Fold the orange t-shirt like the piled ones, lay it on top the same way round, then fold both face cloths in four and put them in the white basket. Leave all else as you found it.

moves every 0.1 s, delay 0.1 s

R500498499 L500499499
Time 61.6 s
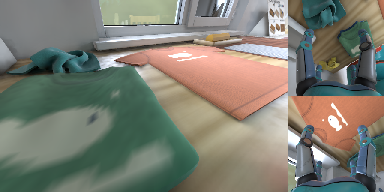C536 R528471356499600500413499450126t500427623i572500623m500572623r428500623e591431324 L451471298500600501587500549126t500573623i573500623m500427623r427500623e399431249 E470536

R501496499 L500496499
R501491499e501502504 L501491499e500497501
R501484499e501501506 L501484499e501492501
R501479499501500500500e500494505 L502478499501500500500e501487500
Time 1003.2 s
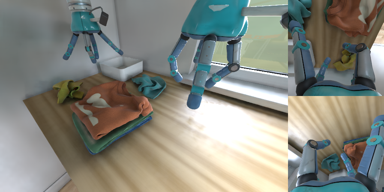C535 R524524300498600503409497541039t500473622i596500609m500526622r404500609e598464293 L458525346504600498522497403048t500531623i593500611m500470623r408500612e405462297 E500535

R476505506500502500500t500509497i496500503m500487496r505500504 L513506488500497501500t500499500i503500497m500501500r496500496
R475507507t500500501i500500499m500500501r501500500 L513508488500498501500t500496499i503500498m500507498r497500497
R476508507499502501500t500505499i500500499m500493498r502500501 L513509488499497501500t500501501i504500497m500499501r496500496
R478509506t500498502i504500496m500502502r497500498 L513509488499497501500t500500501r497500497
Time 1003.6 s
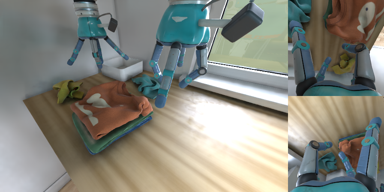C535 R514527303498600503410497543029t500478622i592500612m500520621r406500610e588467297 L463528341502600497526497404041t500528622i594500611m500474622r408500612e407463297 E500535

R479510506500502501500t500501500m500498500r498500499 L512509488500497501500m500498501r496500496
R480511506t500507497i502500498m500489496r502500502 L511510489m500499500r497500497
R480512506500501500500t500503501i504500496m500498501r500500499 L512511489500498501500t500499500m500501500r496500496
R481513506m500500502r499500499 L512513489m500501500r497500497
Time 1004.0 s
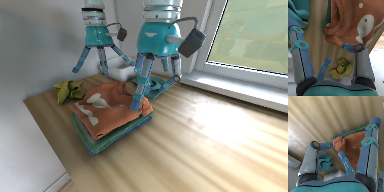C535 R505532306498600502411497545019t500482621i591500613m500515620r406500610e579471299 L468533337501600497530497405044t500529623i595500610m500472623r408500612e409465298 E500535

R483515506t500500502m500501503e482507501 L511514490t500499500r495500496
R486515505t500504500 L509513491t500499500
R488513504t500505498i504500497m500493497r501500501 L507511493m500501500
R491511503t500502500i504500496m500498500r501500500 L505509494t500499500
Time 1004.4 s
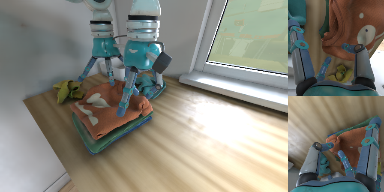C535 R498538309498600502411497546018t500484623i592500612m500515623r403500608e571474299 L473539333501600497531497405042t500528623i595500610m500473623r405500610e412468299 E500535

R494509502t500504498i503500497m500492497r501500501 L504507495
R497504500t500511494i499500501m500484491r504500504 L503503497
Rt500501500i501500499m500498500r499500500
Rt500504499i498500502m500494497r503500502
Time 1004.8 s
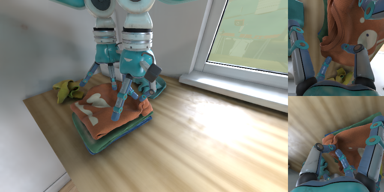C535 R496542310498600502411497546000t500492619i595500610m500504618r405500610e568477299 L474542332501600497531497405040t500527623i595500610m500474623r404500609e413470299 E500535

Rt500495503i501500499m500506504r498500498
Rt500496503i503500497m500509504r497500497
Ri503500497r497500497
Ri503500497r497500497 L500501500
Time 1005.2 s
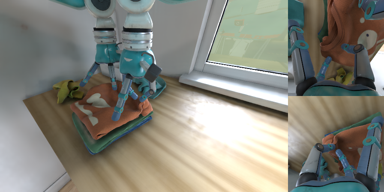C535 R496542310498600502411497546009t500488622i594500610m500510622r407500611e568477299 L474542332501600497531497405040t500527623i595500610m500474623r404500609e413470299 E500535

Rm500502501r497500497 L500503499
L500505499
L500505499
L500504499
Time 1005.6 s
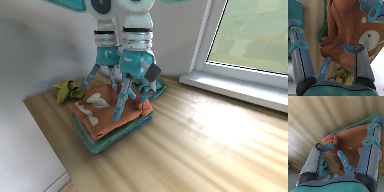C535 R496542310498600502411497546013t500486623i594500611m500514623r407500612e568477299 L474544332501600497531497405040t500527623i595500610m500474623r404500609e413471299 E500535

L500504499
L500504499
L500504499
L500504499
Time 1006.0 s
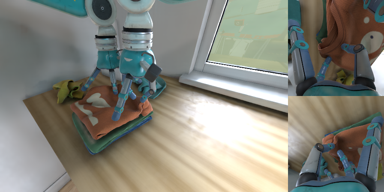C535 R496542310498600502411497546013t500486623i594500611m500514623r407500612e568477299 L474547332501600497531497405040t500527623i595500610m500474623r404500609e414472299 E500535

L500504499
L500504499
L500505499
L500505499m500499500
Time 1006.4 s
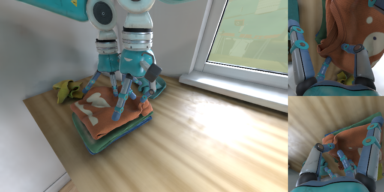C535 R496542310498600502411497546013t500486623i594500611m500514623r407500612e568477299 L474549332501600497531497405040t500527623i595500610m500474623r404500609e414474299 E500535

L500505499
L500505499
L499505499
L499505499
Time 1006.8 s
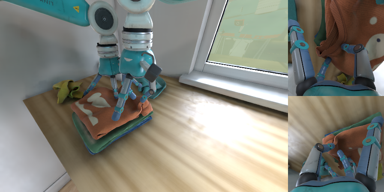C535 R496542310498600502411497546013t500486623i594500611m500514623r407500612e568477299 L474551332501600497531497405040t500527623i595500610m500474622r404500609e414475299 E500535

L500498499m500499501
hold
Lm500499502
hold
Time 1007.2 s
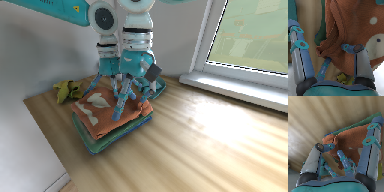C535 R496542310498600502411497546013t500486623i594500611m500514623r407500612e568477299 L474551332501600497531497405040t500527623i595500610m500473623r404500609e414475299 E500535

hold
Lm500499501
L499499499
R500500499
R500502499
R500503500
R500504500 Lm500499500
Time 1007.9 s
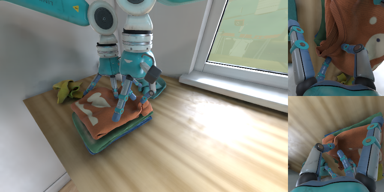C535 R496543310498600502411497546013t500486623i594500611m500514623r407500612e568477299 L474551332501600497531497405040t500527623i595500610m500473624r404500609e414475299 E500535

R501505500
R501505500
R501504501500500501500
R501504501
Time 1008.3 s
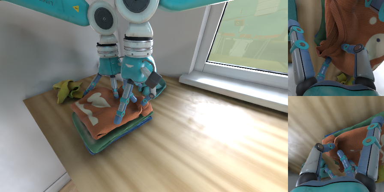C535 R496545311498600502411497546013t500486623i594500611m500514623r407500612e568479299 L474551332501600497531497405040t500527623i595500610m500473623r404500609e414475299 E500535

R502504501
R502503501
R502503502 Lt500501500
R503503503
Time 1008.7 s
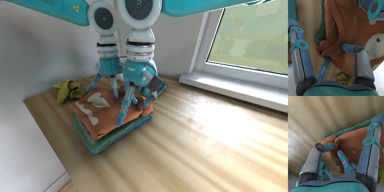C535 R497547312497600502411496546013t500487623i594500611m500514623r407500612e569480299 L474551332501600497531497405040t500527623i595500610m500473623r404500609e414475299 E500535

R504502504
R505502504
R504502503
R504502503
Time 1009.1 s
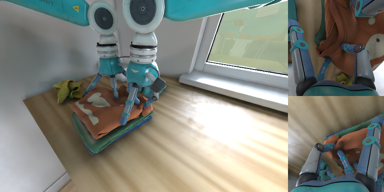C535 R499549313497600502411496546013t500487623i594500611m500514623r407500612e570481298 L474551332501600497531497405041t500527623i595500610m500473623r404500609e414475299 E500535

R504502503
R504503503 Lm500498500
R504503503 Lt500499500
R503502503
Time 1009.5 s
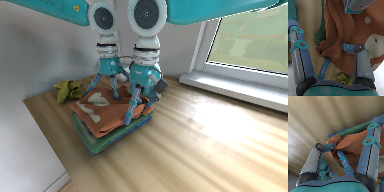C535 R501551315497600502411496546013t500487623i594500611m500514623r407500612e571482298 L474551332501600497531497405041t500527623i595500610m500473623r404500609e414475299 E500535

R503501503 Lm500499500
R503501502
R502500501
R501500501t500499500 Lm500500501
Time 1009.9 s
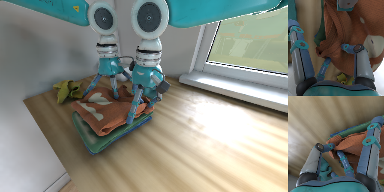C535 R502552316497600502411496546013t500487623i594500611m500514623r407500612e572482298 L474551332501600497531497405041t500527623i595500610m500472623r404500609e414475299 E500535

hold
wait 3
R501500500
R501502500
R501504500 Lm500501500
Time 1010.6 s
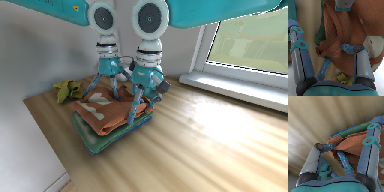C535 R502552317497600502411496546014t500486623i594500611m500514623r407500612e572483298 L474551332501600497531497405041t500527623i595500610m500473623r404500609e414475299 E500535

R501504500
R500498499 L500499499
hold
hold
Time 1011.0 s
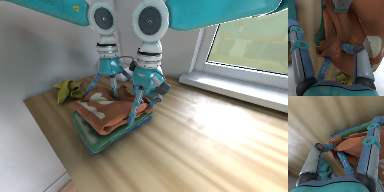C535 R502552317497600502411496546013t500486623i594500611m500513623r407500612e572483298 L474551332501600497531497405040t500527623i595500610m500473623r404500609e414475299 E500535

Rm500501500
hold
Lt500501500
Rt500499501 L500498500
R500495499m500501501 L500494500
R501490500t500497501m500502501 L500490499
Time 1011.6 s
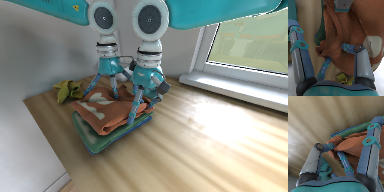C535 R502552317497600502411496546014t500486623i594500611m500514623r407500612e572483298 L474551332501600497531497405041t500527623i595500610m500473623r404500609e414475299 E500535

R501484500t500497500m500502501 L500484499t500499500
R500480500m500502500 L501480499
R500478500 L501478500
R501477500t500498500m500503500 L500477500
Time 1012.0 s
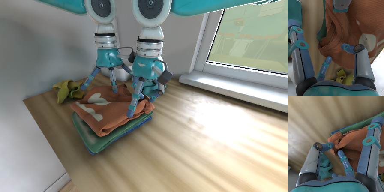C535 R502546317497600502411496546019t500483623i594500610m500516624r407500612e573480298 L474544332501600497531497405040t500527623i595500610m500474623r404500609e413472299 E500535

R503478500m500502500 L499479500
R505480499t500497500m500503500 L497481501
R507482497 L495482503
R510482495t500497500m500503500 L493482505
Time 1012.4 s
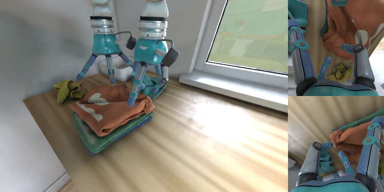C535 R504537317497600502411496546024t500481623i594500610m500519623r407500612e575475299 L473536332501600497531497405040t500527623i595500610m500474623r404500609e412467299 E500535

R514482493i503500497 L491483507
R517483491t500497500m500503500 L490484509
R520485490m500503500 L487485510
R522486489t500497500m500503500 L485487512
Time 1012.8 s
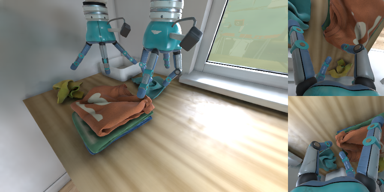C535 R510530314497600502411496546030t500478623i594500610m500522623r407500612e582471298 L469529336501600497531497405040t500527623i595500610m500474623r404500609e410464298 E500535

R524487487m500503500e525489494 L484488513
R526488486t500497500m500503500 L483489513
R525490486 L483491513
R522493488m500502500 L485495512
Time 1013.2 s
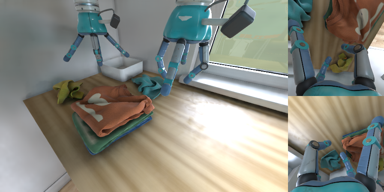C535 R521525308497600502411496546037t500475623i594500610m500525623r407500612e592467296 L462525342501600497531497405040t500527623i595500610m500474623r404500609e407462297 E500535

R518495490 L488496510
R514497492 L490497507
R507498495
R502498498
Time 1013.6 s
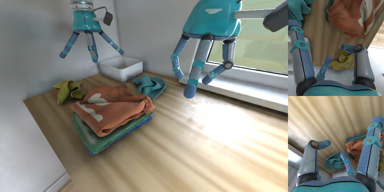C535 R528524305497600502411496546039t500474623i594500610m500526624r407500612e601466292 L457524346501600497531497405040t500527623i595500610m500474623r404500609e406462297 E500535

hold
hold
R497498499500499500500 L501499498
R493499498500498500500 L502499497
R488499497500496500500 L504500496
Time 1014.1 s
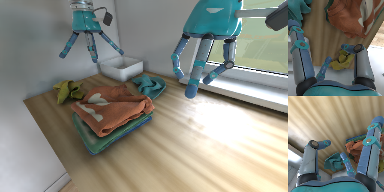C535 R527524305497600502411496545039t500474623i594500610m500526624r407500612e601466292 L458524346501600497531497405040t500527623i595500610m500474623r404500609e406462297 E500535

R486499497500495500500t500501500m500499500 L505501494
R483500496500494500500 L506501493
R481501496500493500500 L507502493
R480501496500492500500 L508503492
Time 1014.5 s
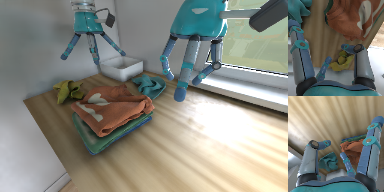C535 R520524303497600501407496537037t500475623i594500610m500526623r407500612e595466295 L460525344501600497531497405040t500527623i595500610m500474623r404500609e406462297 E500535

R480501496500492501500t500501500m500499500 L507503492
R480502496500492501500 L507503493
R480503497501492500500t500502499i502500498m500498499 L507504493
R481503497501493500500t500501500i503500497m500499500 L507505493
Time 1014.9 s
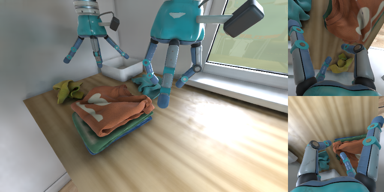C535 R512526302496600501404496526036t500475623i594500610m500525623r407500612e587468297 L463527341501600497531497405040t500527623i595500610m500474623r404500609e407463297 E500535

R481503497500493500500t500501499i502500498m500498499 L506505493
R481504497500492501500t500501500i503500497m500499500 L506504493
R482504497500492501500i502500498 L506504493
R482504497500493500500t500504499i502500499m500494498r497500498 L507505493
